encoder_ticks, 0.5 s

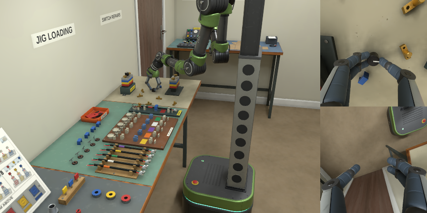R joints 69 -7 130 -22 -88 -151, 170 -568 178, 0 0 -100, 25 97 0, 62, tips 0 -40 145, 12 39 146, -12 39 147. L joints -39 13 80 -28 -64 -133, 512 -70 24, 0 0 -100, 100 4 0, 19, tips 0 20 145, 12 -17 146, -12 -16 146. Torso joints 704. Base. Camera -155 1704 743, 30 -86 -41, -95 -32 -2
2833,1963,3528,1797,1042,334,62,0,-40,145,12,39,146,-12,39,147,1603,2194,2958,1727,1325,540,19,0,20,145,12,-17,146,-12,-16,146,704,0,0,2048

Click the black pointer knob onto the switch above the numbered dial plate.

2834,1963,3528,1798,1042,334,63,0,-41,145,12,39,146,-12,40,147,1561,2175,3151,1735,1152,493,4,0,8,141,12,-8,143,-12,-7,143,704,0,0,2048
